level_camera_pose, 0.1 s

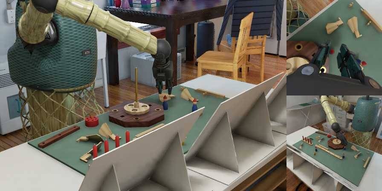R 88 588 1727, 11 87 48, 97 0 -24, 30. Base. Camera 702, -1 34 94, 100 2 0
R522647682511587548597500476030 B500500500

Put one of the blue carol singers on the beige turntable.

R522648684512587549597500476030
